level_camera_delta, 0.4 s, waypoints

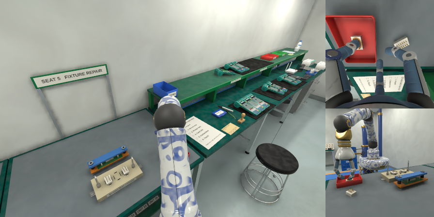R 41 654 649, 0 100 0, -11 0 99, 54, tips 0 -59 146, 20 11 146, -20 11 147. Base. Camera 723, 0 54 84, 100 0 0

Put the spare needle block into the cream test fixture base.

R454506542501407500499t500500500i500500501m500500500 B500500500
